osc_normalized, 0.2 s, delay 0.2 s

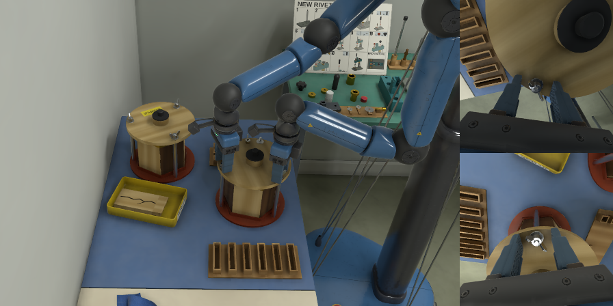R 540 178 187, 0 0 -100, 46 -89 0, 46. L 378 196 187, 0 0 -100, -29 -96 0, 46. Base. Camera 448 1275 1149, 5 -76 -64, -99 -11 5

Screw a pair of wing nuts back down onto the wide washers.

[0.000, -0.004, 0.006, 0.000, 0.000, -0.007, 0.87, -0.006, -0.001, -0.002, 0.000, 0.001, 0.009, 0.87, 0.000, 0.000, 0.000]
